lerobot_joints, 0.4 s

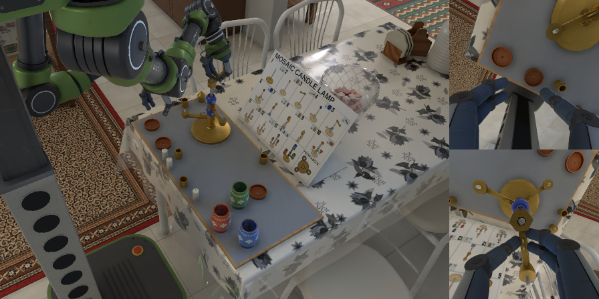R joints -45 40 56 -37 -104 -75, 554 166 1006, 3 7 -100, -42 91 6, 6, tips 0 -13 145, 12 10 146, -12 11 147. L joints 14 -22 119 39 -89 103, 344 214 918, -1 0 -100, 40 -91 0, 47, tips 0 32 145, 12 -31 147, -12 -32 147. Torso joints 757. Base. Camera -96 -844 1892, 39 57 -72, 84 -54 3
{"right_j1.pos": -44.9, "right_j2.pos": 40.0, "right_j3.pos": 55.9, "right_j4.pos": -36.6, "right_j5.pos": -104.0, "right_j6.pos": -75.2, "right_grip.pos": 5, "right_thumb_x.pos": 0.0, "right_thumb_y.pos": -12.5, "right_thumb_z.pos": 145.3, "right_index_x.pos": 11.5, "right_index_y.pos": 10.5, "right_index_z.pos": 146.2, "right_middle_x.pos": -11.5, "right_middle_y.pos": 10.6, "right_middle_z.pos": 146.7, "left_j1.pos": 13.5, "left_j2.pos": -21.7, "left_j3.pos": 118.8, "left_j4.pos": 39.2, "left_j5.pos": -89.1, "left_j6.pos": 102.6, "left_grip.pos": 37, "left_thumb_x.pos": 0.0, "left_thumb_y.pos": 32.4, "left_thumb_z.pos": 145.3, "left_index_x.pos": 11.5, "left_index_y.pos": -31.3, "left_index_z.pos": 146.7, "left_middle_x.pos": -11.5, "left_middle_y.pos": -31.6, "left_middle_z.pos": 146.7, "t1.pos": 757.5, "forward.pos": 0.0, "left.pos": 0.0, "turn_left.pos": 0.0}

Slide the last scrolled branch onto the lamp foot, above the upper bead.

{"right_j1.pos": -44.8, "right_j2.pos": 40.1, "right_j3.pos": 54.2, "right_j4.pos": -36.4, "right_j5.pos": -102.8, "right_j6.pos": -74.2, "right_grip.pos": 0, "right_thumb_x.pos": 0.0, "right_thumb_y.pos": 6.7, "right_thumb_z.pos": 136.3, "right_index_x.pos": 11.5, "right_index_y.pos": -7.2, "right_index_z.pos": 137.5, "right_middle_x.pos": -11.5, "right_middle_y.pos": -6.9, "right_middle_z.pos": 138.4, "left_j1.pos": 13.5, "left_j2.pos": -21.7, "left_j3.pos": 118.7, "left_j4.pos": 39.2, "left_j5.pos": -89.1, "left_j6.pos": 102.6, "left_grip.pos": 37, "left_thumb_x.pos": 0.0, "left_thumb_y.pos": 32.3, "left_thumb_z.pos": 145.2, "left_index_x.pos": 11.5, "left_index_y.pos": -31.3, "left_index_z.pos": 146.6, "left_middle_x.pos": -11.5, "left_middle_y.pos": -31.7, "left_middle_z.pos": 146.6, "t1.pos": 757.5, "forward.pos": 0.0, "left.pos": 0.0, "turn_left.pos": 0.0}
